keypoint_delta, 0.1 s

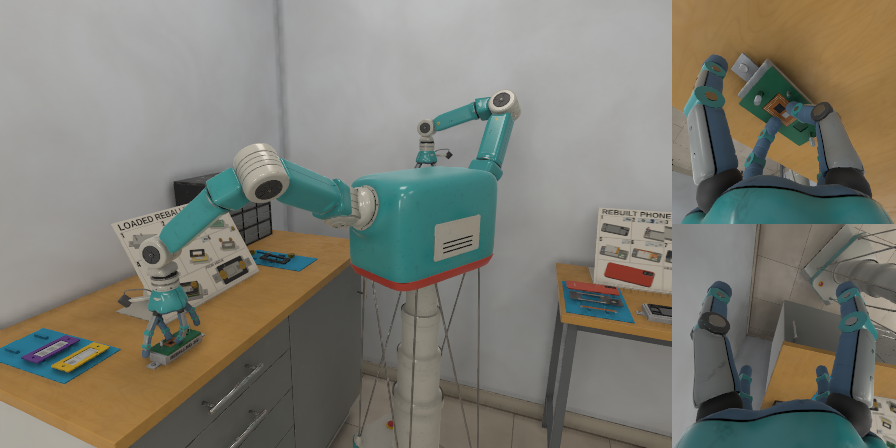R 359 274 1661, 0 100 0, -82 0 -58, 126, tips 0 -73 123, 72 0 123, 0 72 123, -72 0 123. L -388 497 861, 1 100 0, -90 0 43, 13, tips 0 13 123, 75 0 121, 0 -14 124, -75 0 122. Base. Camera 536, 0 26 97, 100 2 0

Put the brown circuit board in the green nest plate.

R500500500i500500500 L502501498511500493487500505t500489494i500500500m500517491r499500500 B500500500
